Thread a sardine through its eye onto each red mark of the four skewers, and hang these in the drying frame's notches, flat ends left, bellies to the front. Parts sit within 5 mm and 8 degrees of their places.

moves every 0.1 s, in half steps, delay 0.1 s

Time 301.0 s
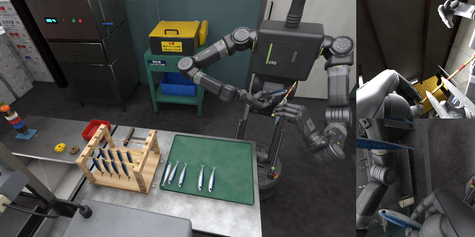C543 R610661454587475542545573449007t517531624i517561625m507545563r490543556l478542551e508655507 L590640399432517571504598480000t515460624i520446625m505448625r487450621l473449609e669671414

R545458491498490482500t501512497i500489497
R528464481499496492500t501509497i500491497
R516470478t501510497
R508478483
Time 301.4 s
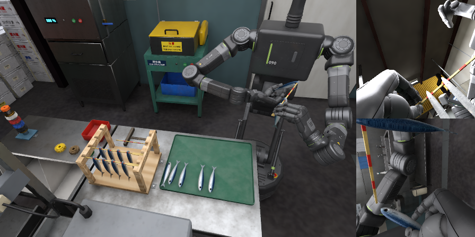C543 R617653452581467548556567451008t517531624i515562625m507545563r490543556l478542551e512658499 L590640399432517571504598480000t515460624i520446625m505448625r488450622l473449609e669671414

R505486489500500500500
hold
hold
hold
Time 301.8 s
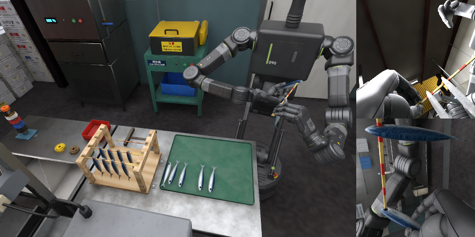C543 R618651450581466548557567452008t517531624i515562625m507545563r490543556l478542551e512658497 L590640399432517571504598480000t515460624i520446625m505448625r488450622l473449609e669671414

R496496498
R489496495
R487496491t499510497
R489498491
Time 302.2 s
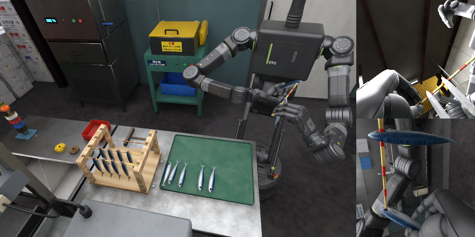C543 R616651448581466548556567452008t517531624i515562625m507545563r490543556l478542551e512657498 L590640399432517571504598480000t515460624i520446625m505448625r488450622l473449609e669671414

R491498491
R493498491
hold
hold
